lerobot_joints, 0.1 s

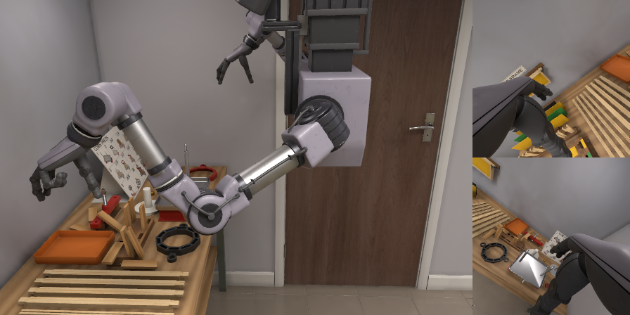R joints 50 95 127 -78 98 -143, 293 -341 552, 0 0 -100, 100 0 0, 96, tips 15 -12 123, 26 105 124, 5 106 125, -16 106 122, -40 102 103. L joints 57 26 95 27 -114 3, 592 426 454, 0 0 -100, -100 0 0, 96, tips 15 12 123, 26 -105 124, 5 -106 125, -11 -40 66, -27 -38 60. Torso joints 671. Base. Camera 177 1154 815, 8 -93 -36, -100 -7 -3
{"right_j1.pos": 50.0, "right_j2.pos": 94.7, "right_j3.pos": 126.6, "right_j4.pos": -78.4, "right_j5.pos": 97.7, "right_j6.pos": -143.1, "right_grip.pos": 100, "right_thumb_x.pos": 15.0, "right_thumb_y.pos": -12.0, "right_thumb_z.pos": 123.1, "right_index_x.pos": 25.9, "right_index_y.pos": 105.4, "right_index_z.pos": 124.4, "right_middle_x.pos": 5.0, "right_middle_y.pos": 106.3, "right_middle_z.pos": 125.3, "right_ring_x.pos": -16.1, "right_ring_y.pos": 106.2, "right_ring_z.pos": 121.7, "right_little_x.pos": -39.7, "right_little_y.pos": 102.0, "right_little_z.pos": 103.2, "left_j1.pos": 56.6, "left_j2.pos": 26.5, "left_j3.pos": 95.3, "left_j4.pos": 27.5, "left_j5.pos": -114.4, "left_j6.pos": 2.6, "left_grip.pos": 100, "left_thumb_x.pos": 15.0, "left_thumb_y.pos": 12.3, "left_thumb_z.pos": 123.0, "left_index_x.pos": 25.9, "left_index_y.pos": -105.4, "left_index_z.pos": 124.4, "left_middle_x.pos": 5.0, "left_middle_y.pos": -106.2, "left_middle_z.pos": 125.3, "left_ring_x.pos": -11.3, "left_ring_y.pos": -39.9, "left_ring_z.pos": 66.1, "left_little_x.pos": -27.0, "left_little_y.pos": -37.6, "left_little_z.pos": 59.6, "t1.pos": 670.5, "forward.pos": 0.0, "left.pos": 0.0, "turn_left.pos": 0.0}

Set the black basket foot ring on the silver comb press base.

{"right_j1.pos": 50.5, "right_j2.pos": 94.2, "right_j3.pos": 126.4, "right_j4.pos": -78.7, "right_j5.pos": 98.5, "right_j6.pos": -143.3, "right_grip.pos": 100, "right_thumb_x.pos": 15.0, "right_thumb_y.pos": -12.0, "right_thumb_z.pos": 123.1, "right_index_x.pos": 25.9, "right_index_y.pos": 105.4, "right_index_z.pos": 124.4, "right_middle_x.pos": 5.0, "right_middle_y.pos": 106.3, "right_middle_z.pos": 125.3, "right_ring_x.pos": -16.1, "right_ring_y.pos": 106.2, "right_ring_z.pos": 121.8, "right_little_x.pos": -39.7, "right_little_y.pos": 102.0, "right_little_z.pos": 103.2, "left_j1.pos": 56.5, "left_j2.pos": 26.4, "left_j3.pos": 95.5, "left_j4.pos": 27.5, "left_j5.pos": -114.5, "left_j6.pos": 2.8, "left_grip.pos": 100, "left_thumb_x.pos": 15.0, "left_thumb_y.pos": 11.9, "left_thumb_z.pos": 123.1, "left_index_x.pos": 25.9, "left_index_y.pos": -105.4, "left_index_z.pos": 124.4, "left_middle_x.pos": 5.0, "left_middle_y.pos": -106.2, "left_middle_z.pos": 125.3, "left_ring_x.pos": -11.1, "left_ring_y.pos": -39.9, "left_ring_z.pos": 66.0, "left_little_x.pos": -26.8, "left_little_y.pos": -37.5, "left_little_z.pos": 59.8, "t1.pos": 670.5, "forward.pos": -0.9, "left.pos": -19.4, "turn_left.pos": -2.3}
